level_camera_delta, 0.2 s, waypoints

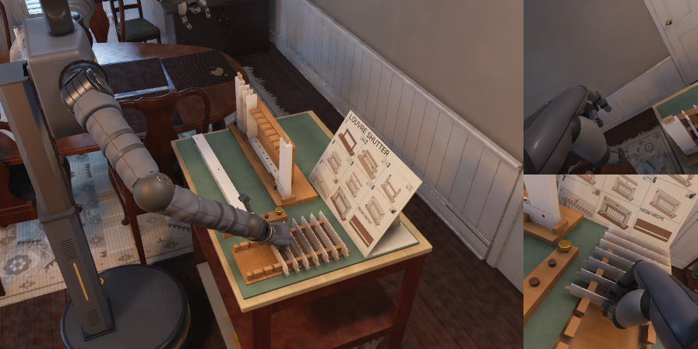R 23 1141 1084, -14 94 31, 93 2 36, 0, tips 15 37 123, 16 54 125, 6 44 72, -10 40 64, -21 40 57. L -237 698 1767, 31 94 15, -84 35 -41, 43, tips 15 -7 124, 15 -86 125, 6 -43 74, -10 -40 66, -22 -39 59. Base. Camera 1191, -1 63 78, 100 1 0

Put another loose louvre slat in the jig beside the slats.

R500500500t501513496i502487494m500500497r500500497l501501498 L500500500500500500501t500500500i500500500m500500500r500500500l500500500 B500500500
